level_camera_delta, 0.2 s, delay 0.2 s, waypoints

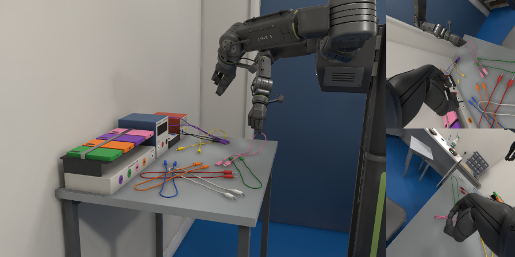R 261 361 1392, -2 100 -4, -32 -4 -95, 0, tips 15 32 91, 16 43 92, 6 38 54, -8 35 48, -18 34 44. L 79 169 1113, -40 91 12, -28 0 -96, 6, tips 15 -26 91, 15 -52 92, 5 -37 62, -8 -34 55, -18 -33 50. Base. Camera 1255, 0 24 97, 100 -1 0

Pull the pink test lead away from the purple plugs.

R524563522501500500500t501504497i501496497m500500500r500500500l500500500 L500500500500500500499t500500500i499500500m500500500r500500499l500499499 B500500500
